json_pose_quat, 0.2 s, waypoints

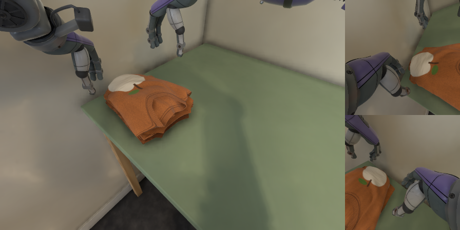R 629 66 953, 0 0 -100, 53 85 0, 73, tips 15 3 124, 21 91 126, 4 91 125, -12 91 121. L 517 231 907, 0 0 -100, -98 -22 0, 43, tips 15 -18 124, 21 -76 125, 4 -76 125, -12 -77 122. Base. Head 6 46. Camera 214 8 1123, 69 7 -72, 10 -100 0
{"right": {"position": [0.629, 0.066, 0.953], "rotation": [0.001, -0.275, -0.961, -0.001], "gripper": 0.073, "thumb": [0.015, 0.003, 0.124], "index": [0.021, 0.091, 0.126], "middle": [0.004, 0.091, 0.125], "ring": [-0.012, 0.091, 0.121]}, "left": {"position": [0.517, 0.231, 0.907], "rotation": [0.002, -0.780, 0.626, -0.001], "gripper": 0.043, "thumb": [0.015, -0.018, 0.124], "index": [0.021, -0.076, 0.125], "middle": [0.004, -0.076, 0.125], "ring": [-0.012, -0.077, 0.122]}, "base": [0.000, 0.000, 0.000], "head": [0.100, 0.801]}

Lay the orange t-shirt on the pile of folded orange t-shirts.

{"right": {"position": [0.629, 0.067, 0.954], "thumb": [0.015, 0.003, 0.125], "index": [0.021, 0.092, 0.126], "middle": [0.004, 0.090, 0.125], "ring": [-0.012, 0.091, 0.122]}, "left": {"position": [0.503, 0.228, 0.917], "rotation": [0.002, -0.761, 0.649, -0.001], "gripper": 0.044, "index": [0.021, -0.077, 0.125], "ring": [-0.012, -0.076, 0.122]}, "head": [0.097, 0.800]}
